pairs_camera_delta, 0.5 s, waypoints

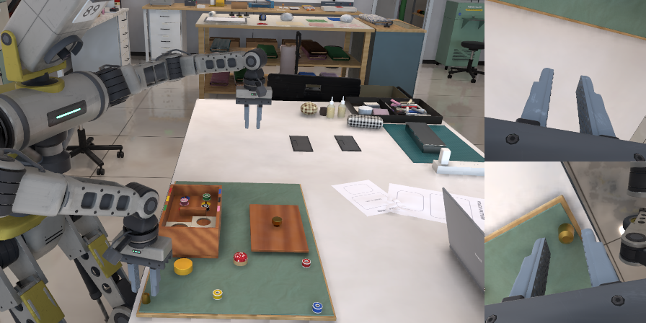R -205 266 964, -3 91 41, -97 -13 22, 34. L 33 -119 1466, -3 91 41, -100 -2 -2, 25. Base. Camera 693, 3 -91 -41

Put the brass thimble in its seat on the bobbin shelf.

R: position x=-1 y=+19 z=+9 rotation rx=+0.1 ry=-0.6 rz=-0.4 | L: rotation rx=+0.1 ry=+0.1 rz=+0.0
